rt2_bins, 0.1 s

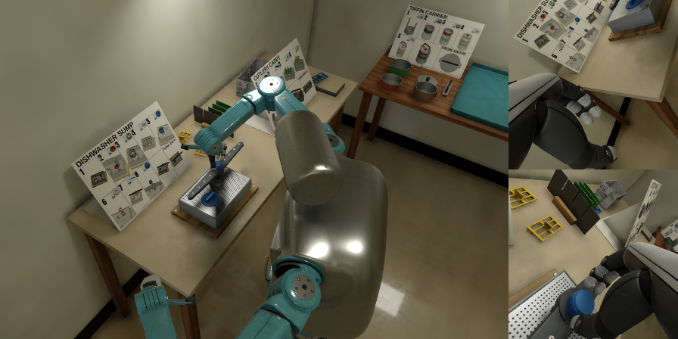R 448 -342 154, 0 0 -100, -6 -100 0, 40, tips 14 19 124, 24 74 125, 6 75 126. L 418 239 168, 0 0 -100, -64 77 0, 42, tips 15 -19 125, 24 -76 125, 6 -75 125. Base. Camera 62 694 1241, 16 -68 -71, -96 -26 4

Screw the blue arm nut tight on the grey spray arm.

0 129 124 138 128 128 139 148 128 128 128 128 128 128 128 128 128 128 128 128 128 128 128 143 128 128 128 128 128 128 128 128 128 128 128 128
